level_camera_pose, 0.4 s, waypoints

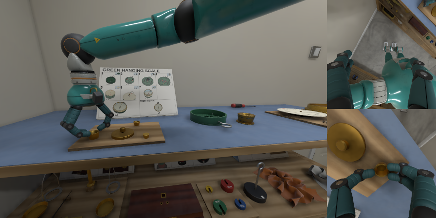R -217 148 313, 0 100 1, -58 1 -82, 25, tips 0 -22 130, 12 19 131, -12 20 131. L -296 -224 -78, 0 100 0, 77 0 64, 126, tips 0 75 145, 12 -74 147, -12 -74 147. Base. Head -40 13. Camera 174, 0 22 97, 100 0 0
R446537328500600501442501418025t500500500i500500500m500500500 L426444231500600500577500564126t500500500i500500500m500500500 B500500500 E500500

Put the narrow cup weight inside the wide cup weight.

R446537328500600501442501418009t500503498i500496498m500496499 E501500
